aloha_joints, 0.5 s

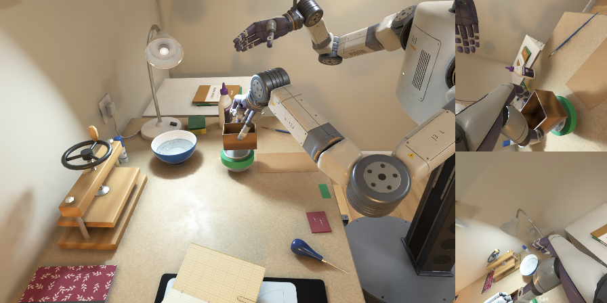R joints 47 47 -26 128 -138 68 -68, 570 -142 336, 44 83 -35, 87 -48 -5, 96, tips 15 -12 123, 21 106 124, 4 106 125, -13 107 122, -28 104 102. L joints 64 34 -57 99 71 -65 -41, 604 63 147, 44 3 -90, -6 100 0, 61, tips 15 -10 124, 24 -86 125, 7 -86 125, -10 -42 56, -22 -42 51. Torso joints 606. Camera 552 865 637, 10 -81 -58, -100 -8 -6
[1.114, 0.594, -0.992, 1.727, 1.241, -1.142, -0.712, 0.63, 0.015, -0.010, 0.124, 0.024, -0.086, 0.125, 0.007, -0.086, 0.125, -0.010, -0.042, 0.056, -0.022, -0.042, 0.051, 0.812, 0.821, -0.449, 2.235, -2.403, 1.180, -1.195, 1.00, 0.015, -0.012, 0.123, 0.021, 0.106, 0.124, 0.004, 0.106, 0.125, -0.013, 0.107, 0.122, -0.028, 0.104, 0.102, 0.606]

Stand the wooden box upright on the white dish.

[1.102, 0.570, -1.002, 1.681, 1.223, -1.114, -0.740, 0.48, 0.016, -0.033, 0.121, 0.022, -0.076, 0.125, 0.006, -0.073, 0.123, -0.011, -0.042, 0.056, -0.022, -0.042, 0.051, 0.811, 0.821, -0.448, 2.235, -2.402, 1.179, -1.196, 1.00, 0.015, -0.012, 0.123, 0.021, 0.106, 0.124, 0.004, 0.106, 0.125, -0.013, 0.107, 0.122, -0.028, 0.104, 0.102, 0.606]
